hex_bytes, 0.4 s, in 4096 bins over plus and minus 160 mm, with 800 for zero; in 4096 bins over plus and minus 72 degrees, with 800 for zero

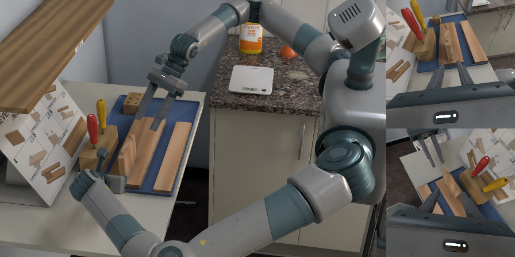R -148 966 1455, -46 79 -40, -67 -1 75, 69. L -231 1052 1276, 14 57 81, 99 0 -17, 40. Base. Camera 1136, 0 56 83, 100 0 0

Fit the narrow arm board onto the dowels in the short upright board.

69970A7B790579169A764800800800800800800B0B800800800
